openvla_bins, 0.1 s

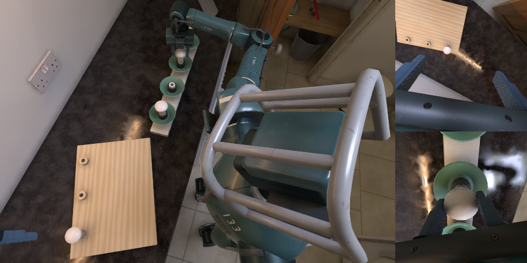R -76 -348 972, -5 36 93, 100 1 5, 48. L -236 205 285, -7 39 92, 13 92 -38, 110. Base. Camera 903, 7 -39 -92

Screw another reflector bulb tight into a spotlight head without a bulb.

128 128 128 126 143 166 106 128 128 128 128 128 128 255 128 128 128
